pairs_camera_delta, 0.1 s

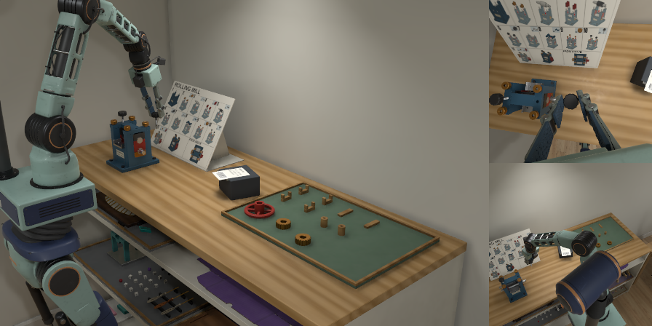R -327 -192 2115, 16 79 60, 87 18 -47, 32. Base. Camera 830, -1 -93 -36

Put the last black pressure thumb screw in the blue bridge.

position x=-47 y=-22 z=+32 rotation rx=+1.0 ry=-5.0 rz=-1.9 grip=-9 | base forward=+0 left=+0 turn_left=+0.0
